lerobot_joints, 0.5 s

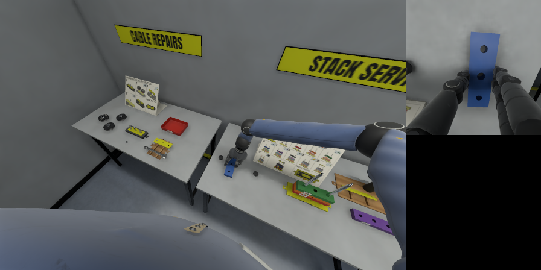R joints 78 16 -111 97 -66 -13 75, 650 42 35, -1 3 -100, -8 100 3, 49, tips 0 -19 189, 15 53 190, -15 53 190. Torso joints 898. Base. Camera 128 31 891, 59 29 -75, 43 -90 0
{"j1.pos": 78.5, "j2.pos": 16.3, "j3.pos": -110.9, "j4.pos": 97.2, "j5.pos": -65.5, "j6.pos": -13.5, "j7.pos": 74.9, "grip.pos": 32, "thumb_x.pos": 0.0, "thumb_y.pos": -18.6, "thumb_z.pos": 189.1, "index_x.pos": 15.2, "index_y.pos": 53.0, "index_z.pos": 190.5, "middle_x.pos": -15.2, "middle_y.pos": 52.9, "middle_z.pos": 190.5, "t1.pos": 898.4, "forward.pos": 0.0, "left.pos": 0.0, "turn_left.pos": 0.0}

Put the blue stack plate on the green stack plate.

{"j1.pos": 78.3, "j2.pos": 16.0, "j3.pos": -111.1, "j4.pos": 96.8, "j5.pos": -65.6, "j6.pos": -13.4, "j7.pos": 74.9, "grip.pos": 23, "thumb_x.pos": 0.0, "thumb_y.pos": 64.8, "thumb_z.pos": 139.1, "index_x.pos": 15.2, "index_y.pos": 3.8, "index_z.pos": 187.0, "middle_x.pos": -15.2, "middle_y.pos": -1.8, "middle_z.pos": 185.0, "t1.pos": 897.7, "forward.pos": 0.0, "left.pos": -0.1, "turn_left.pos": 0.0}
